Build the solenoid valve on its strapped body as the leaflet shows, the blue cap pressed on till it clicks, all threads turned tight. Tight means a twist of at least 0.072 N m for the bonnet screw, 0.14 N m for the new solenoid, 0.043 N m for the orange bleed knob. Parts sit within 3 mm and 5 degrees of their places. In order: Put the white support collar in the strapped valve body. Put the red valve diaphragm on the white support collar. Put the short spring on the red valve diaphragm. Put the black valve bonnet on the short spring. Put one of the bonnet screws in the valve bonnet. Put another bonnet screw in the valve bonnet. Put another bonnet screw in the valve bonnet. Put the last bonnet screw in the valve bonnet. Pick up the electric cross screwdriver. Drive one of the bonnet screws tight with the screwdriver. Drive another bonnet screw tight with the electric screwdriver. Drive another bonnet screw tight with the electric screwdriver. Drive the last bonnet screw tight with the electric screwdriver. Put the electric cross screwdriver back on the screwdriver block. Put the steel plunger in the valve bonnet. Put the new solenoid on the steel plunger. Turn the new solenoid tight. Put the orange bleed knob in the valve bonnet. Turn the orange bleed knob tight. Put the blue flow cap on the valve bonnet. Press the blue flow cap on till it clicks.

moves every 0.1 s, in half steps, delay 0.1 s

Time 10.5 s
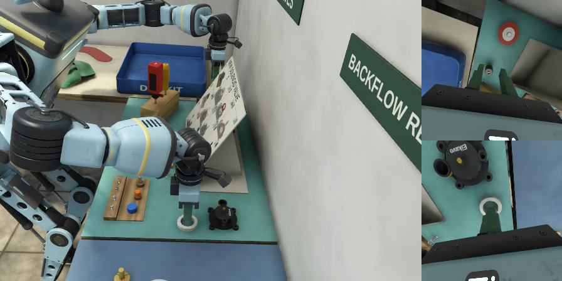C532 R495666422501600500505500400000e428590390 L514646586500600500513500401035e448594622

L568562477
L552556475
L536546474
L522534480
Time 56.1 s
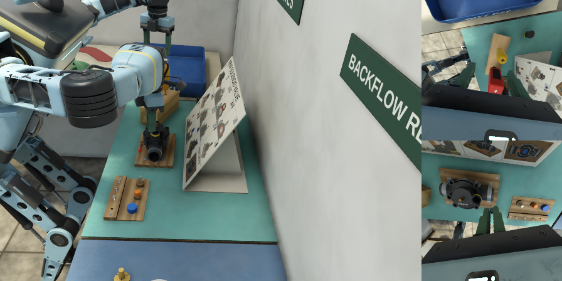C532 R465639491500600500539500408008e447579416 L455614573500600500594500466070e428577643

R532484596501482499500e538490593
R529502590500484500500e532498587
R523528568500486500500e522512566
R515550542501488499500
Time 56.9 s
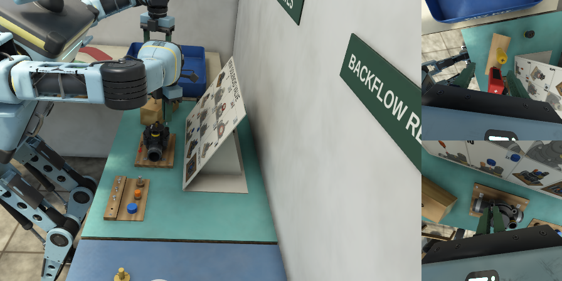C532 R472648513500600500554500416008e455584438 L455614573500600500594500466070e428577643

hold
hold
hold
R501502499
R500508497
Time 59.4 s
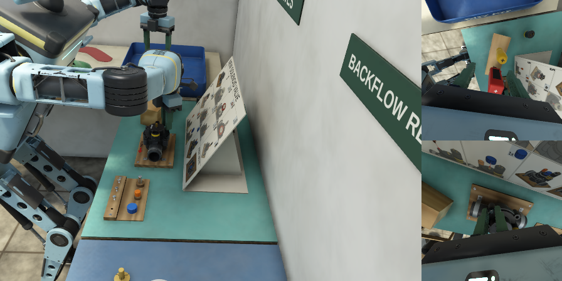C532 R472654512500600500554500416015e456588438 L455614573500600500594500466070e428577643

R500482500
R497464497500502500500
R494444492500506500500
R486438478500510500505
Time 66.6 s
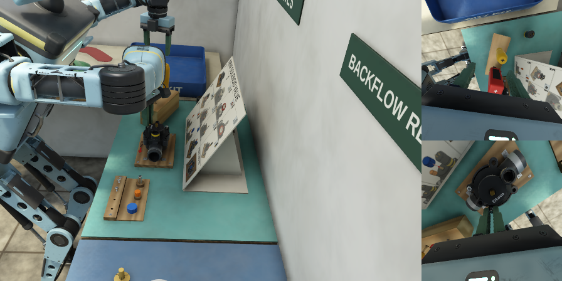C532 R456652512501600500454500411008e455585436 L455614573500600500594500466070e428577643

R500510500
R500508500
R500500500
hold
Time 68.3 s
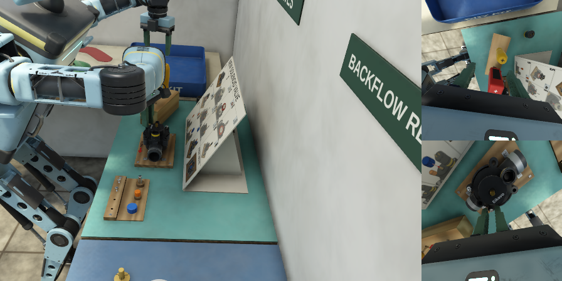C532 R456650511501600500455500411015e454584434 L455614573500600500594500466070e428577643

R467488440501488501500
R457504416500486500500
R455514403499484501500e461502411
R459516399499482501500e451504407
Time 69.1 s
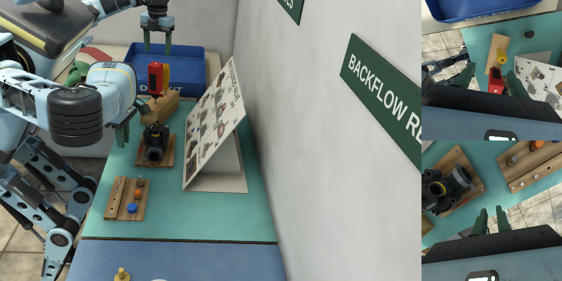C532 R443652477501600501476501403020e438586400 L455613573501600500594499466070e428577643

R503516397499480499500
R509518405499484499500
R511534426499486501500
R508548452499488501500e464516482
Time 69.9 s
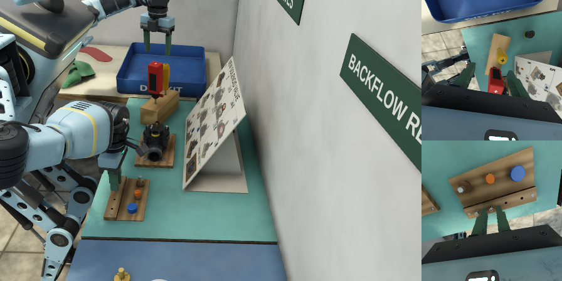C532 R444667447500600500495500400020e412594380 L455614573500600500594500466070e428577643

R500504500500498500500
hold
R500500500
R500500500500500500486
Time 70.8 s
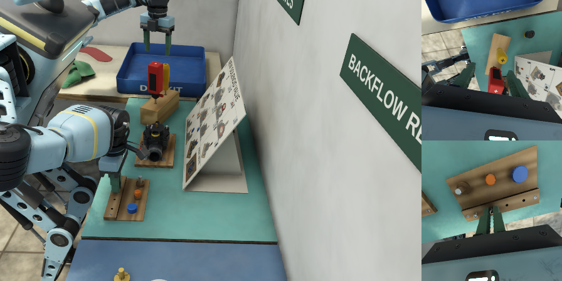C532 R444668447500600500496500400008e413594380 L455614573500600500594500466070e428577643

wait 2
R500490500
R500476503
R506460511500504500500
R514450525500506500500
R529448548500506500500
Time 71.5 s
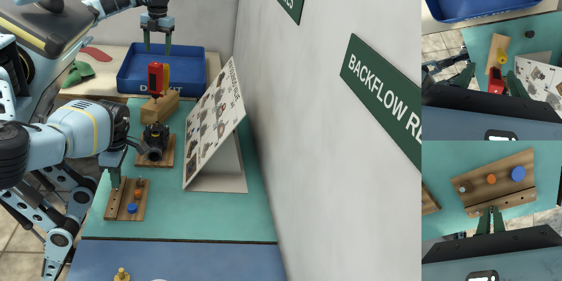C532 R444663448500600500495500400008e413593380 L455614573500600500594500466070e428577643

R540450567500508500500e574466547
R546456579500510500500
R549460581500510500500
R549460581500512500500
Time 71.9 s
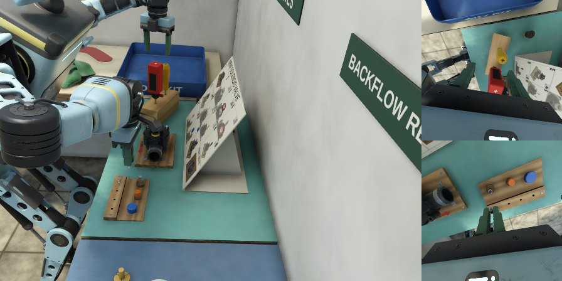C532 R453651464500600500488500401008e431585394 L455614573500600500594500466070e428577643

R549460581500512500500
R548462583500512500500e559474574
R546464582501512499500e549472576
R545472577501512499500
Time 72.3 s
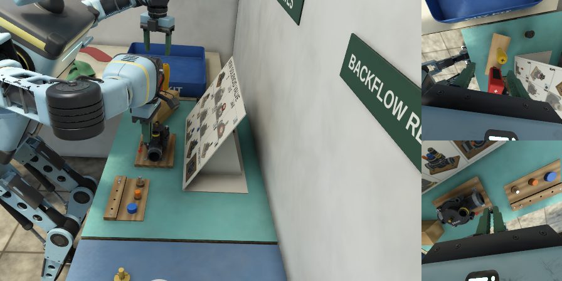C532 R464642482500600500479500402008e444580410 L455614573500600500594500466070e428577643

R540486567500510500500
R532512551500508500500
R522534535501508499500
R511540517
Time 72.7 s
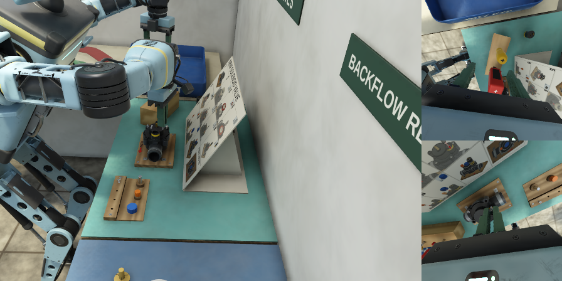C532 R471641494500600500473500404008e449580421 L455614573500600500594500466070e428577643

R503534506
R501522501
R500512500
R500504500500502500500
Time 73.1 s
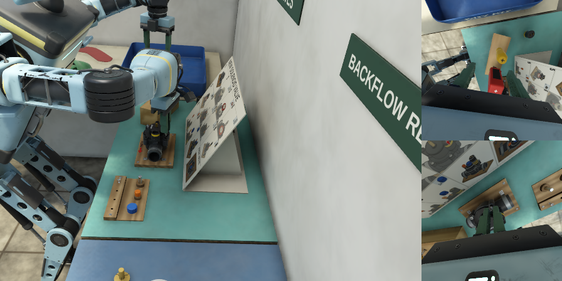C532 R472648497500600501471501404008e451584423 L455614573500600500594500466070e428577643

hold
R499500499500500500500
hold
R500500500
R500504500
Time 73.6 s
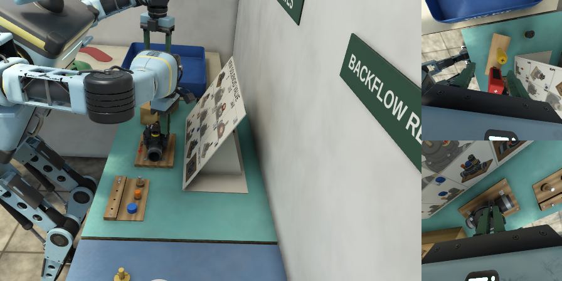C532 R472648497500600501470501405008e451584423 L455614573500600500594500466070e428577643

R500508500
R500512500
R500512500
R500512500
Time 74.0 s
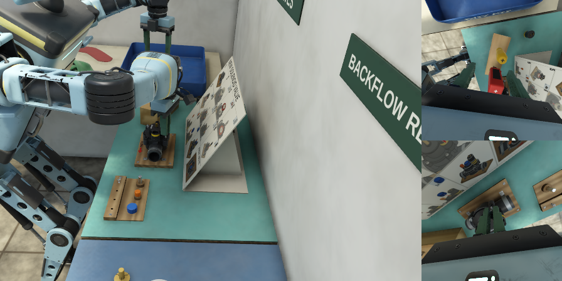C532 R472650497500600500470500405008e451585423 L455614573500600500594500466070e428577643

R500510500
R500510500
R500510500e501498504
R500510500
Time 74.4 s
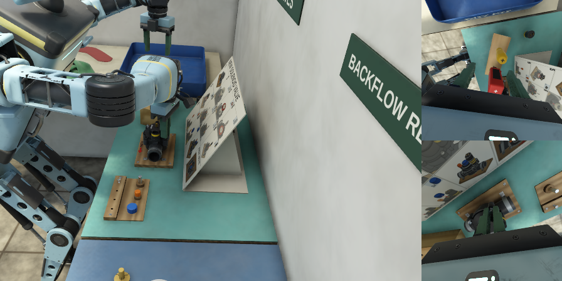C532 R472652497500600500470500405008e451586423 L455614573500600500594500466070e428577643

R500510500
hold
R500500500
hold
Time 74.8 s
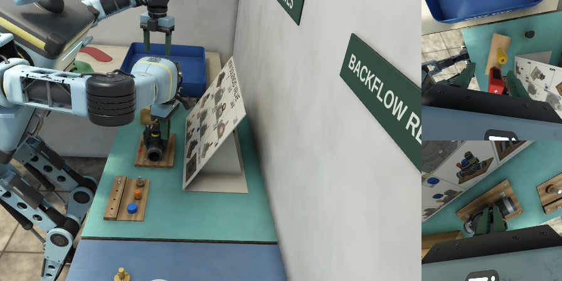C532 R472654497500600501470501405008e451586424 L455614573500600500594500466070e428577643

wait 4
R499500499500500500507
hold
hold
hold
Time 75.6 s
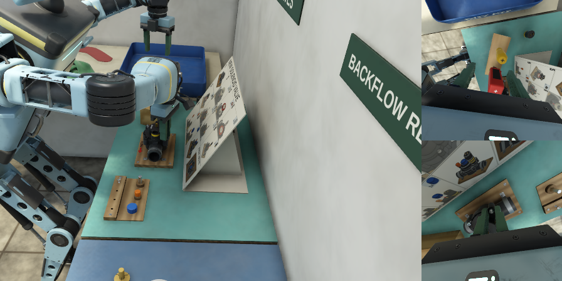C532 R472654497500600501470501405015e451586424 L455614573500600500594500466070e428577643

R500496500
R500486500
R499470499500498500500
R496448496500496500500
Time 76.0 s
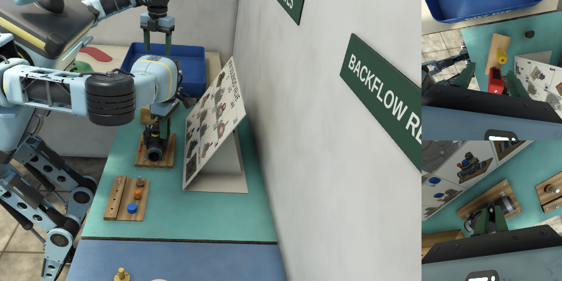C532 R472650497500600501471501404015e451585423 L455614573500600500594500466070e428577643

R487438490500494500505
R474448480500490500500
R460470469500486500500
R443500455499486501500e474496449
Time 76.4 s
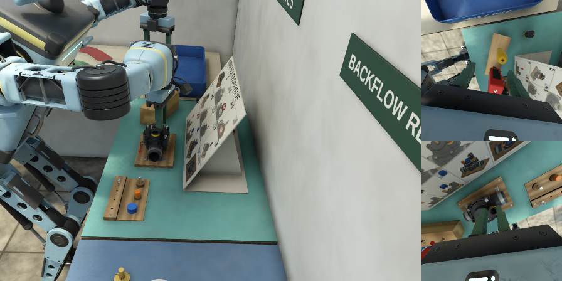C532 R467640492501600501478501402020e448580418 L455614573500600500594500466070e428577643

R434522444499486501500e467502440
R431536436500484500500
R434540430500484500500
R441544426500484500500
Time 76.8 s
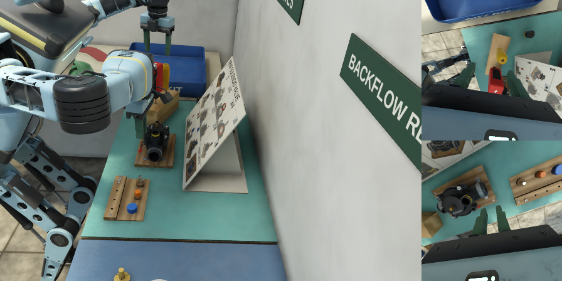C532 R452646479501600501489501401020e440582403 L455614573500600500594500466070e428577643

R451546424499484501500
R464548420499484501500
R477550424500486500500
R485552441500490500500e446520455
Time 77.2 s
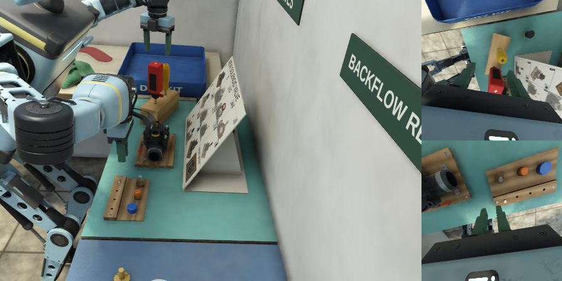C532 R444657462501600501501501400020e425590388 L455614573500600500594500466070e428577643

R493550462499492501500
R498542482
R500534494
R501520499
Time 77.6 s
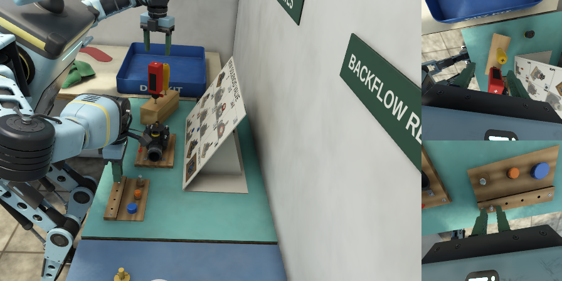C532 R444666457500600500504500400020e422593385 L455614573500600500594500466070e428577643

R500508500
R501502501
hold
hold
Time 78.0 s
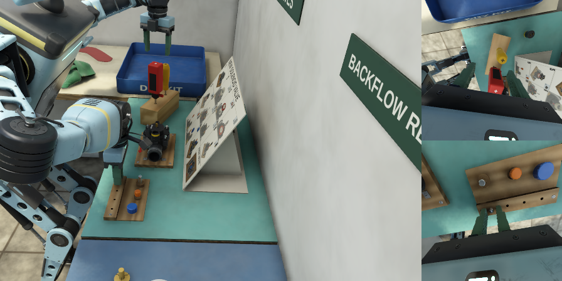C532 R444668457500600500504500400020e422594385 L455614573500600500594500466070e428577643

R500500500500500500486
hold
R500502500
hold
hold
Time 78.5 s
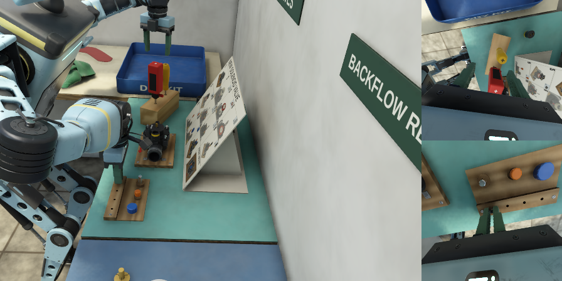C532 R444668457500600500504500400008e422594385 L455614573500600500594500466070e428577643

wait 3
R500490500 L500496489
R501476501500498500500 L501492473
R504458513500494500500 L502484452
R509448528500490500500 L502478435
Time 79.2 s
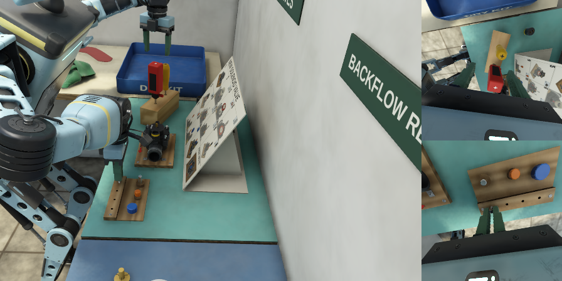C532 R444663458500600500506500400008e422592386 L455612567500600500594500466070e432575639

R519446555500486500500 L502484432
R528450577500482500500e570466560 L502496441
R532454590500480500500e576466574 L504512462
R532458593500478500500e569470581 L503522483e510504487
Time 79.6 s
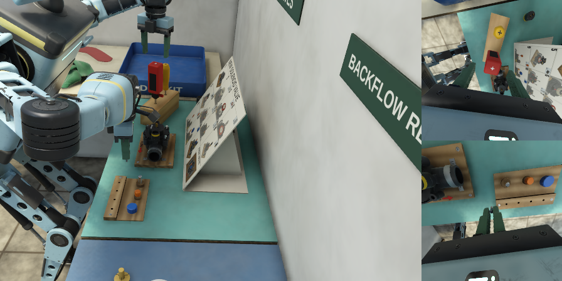C532 R448653470501600500517500401008e432587394 L456610556500600500594500466070e439572631

R529462590500478500500e560476581 L499520496e503506497
R529464585501480499500e550478577 L499510499e499498501
R523480573501484501500e540490567 Le500502500
R520494559501486501500e530494555
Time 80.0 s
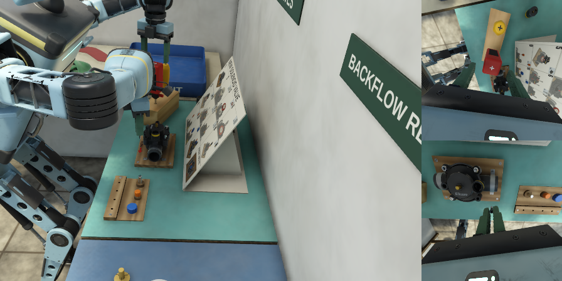C532 R455644491500600500533500406008e447581415 L456614554500600500594500466070e440573629

R513512535500490500500e519506538
R507522515501494499500
R501520504501496499500
R500512500
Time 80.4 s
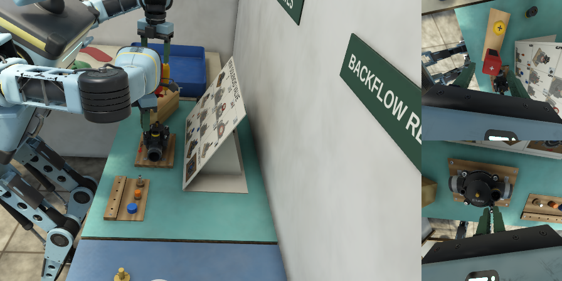C532 R457648496500600500539500408008e450583420 L456614554500600500594500466070e440574629

hold
R500502500
hold
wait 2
R500504500
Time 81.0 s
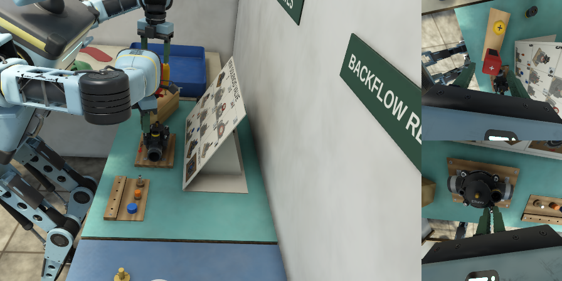C532 R457648496500600500539500408008e450583420 L456614554500600500594500466070e440574629

R500508500
R500512500
R500512500
R500510500
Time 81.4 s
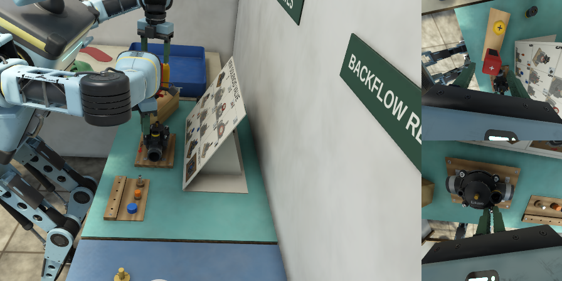C532 R457651496500600500539500408008e450584420 L456614554500600500594500466070e440574629

R500510500
R500512500
R500512500
R500510500
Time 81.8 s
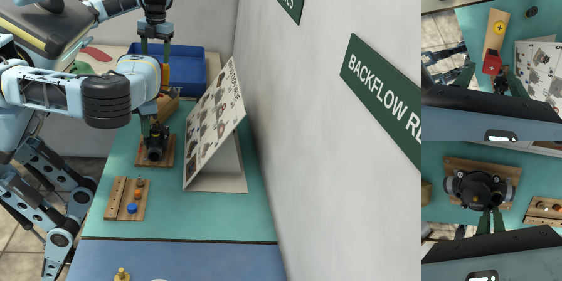C532 R457653496500600500539500408008e450586420 L456614554500600500594500466070e440574629

R500508500
R500500500
hold
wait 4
R500500500500500500507
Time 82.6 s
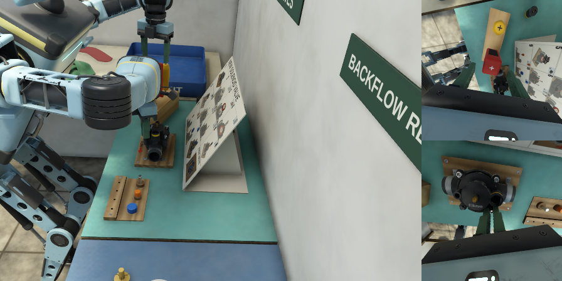C532 R457653496500600500539500408008e450586420 L456614554500600500594500466070e440574629

hold
hold
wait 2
R500492500 L500506500
R500482500 L500516500
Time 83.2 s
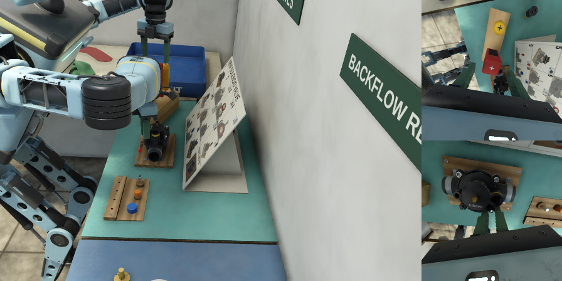C532 R457653496500600500539500408015e450586420 L456614554500600500594500466070e440574629

R501474487500504500500 L499536501
R501472467500508500509 L499558501
R504480442500512500500 L500568500
R503494417500514500500 L500566500
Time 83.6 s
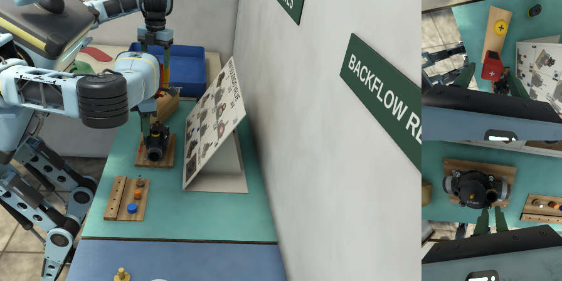C532 R457649493501600500536500407016e448584417 L456621555500600499594500466070e441578630

R503504402500514500500e444504417 L499554499
R503508397499516501500e437502419 L499540499
R503510397499518501500 L500524500
R503512397500520500500 L501512501500500500460
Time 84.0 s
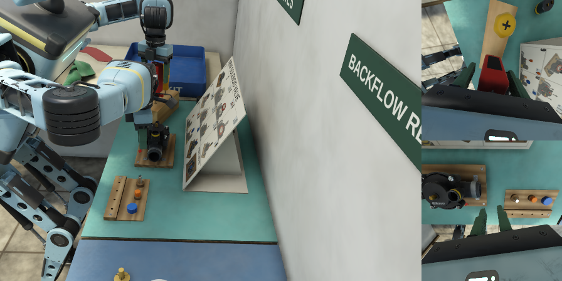C532 R458648473500600501525500403024e437584400 L456633554500600499594500466070e442584631

R505510398500520500500 L500504500500500500460
R505510401500518500500 L500502500500500500460
R503510411499514499500 L500502500500500500460
R503508422497510500500e444502465 L500502500500500500490
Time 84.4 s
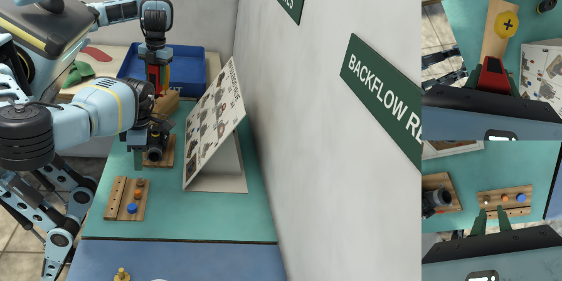C532 R459651448500600501510501400024e416589382 L456635554500600499594500466042e442585631

R504506439499506501500 L500502500500500500490e499492501
R502504458500504500500 L500502500500500500490e499494501
R501502473 Le499494501
R500502483500502500500
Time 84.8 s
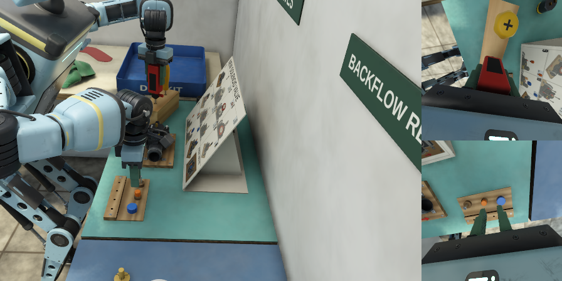C532 R459652436501600501505501400024e409588378 L456635554500600499594500466042e441584631

R501500493
hold
hold
hold
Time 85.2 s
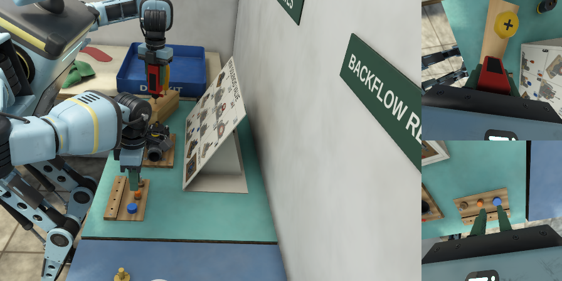C532 R460652435501600501505501400024e408588378 L456635554500600499594500466042e441584631

hold
hold
hold
hold
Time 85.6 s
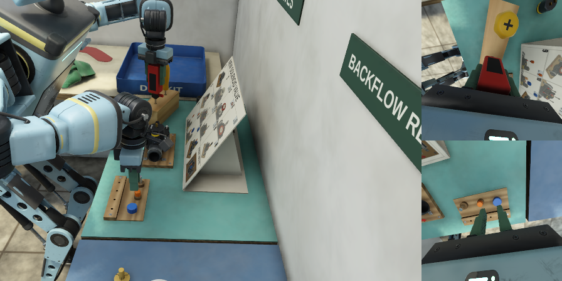C532 R459652435501600501505501400024e408588378 L456635554500600499594500466042e441584631

hold
hold
hold
hold
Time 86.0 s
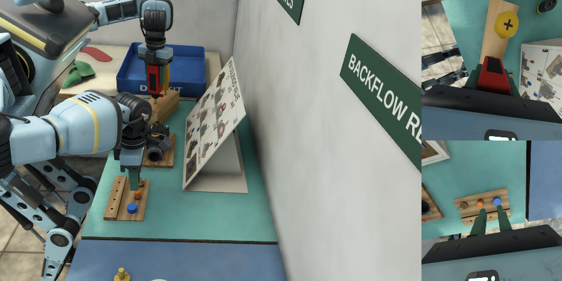C532 R459652435501600501505501400024e408588378 L456635554500600499594500466042e441584631

hold
hold
hold
hold
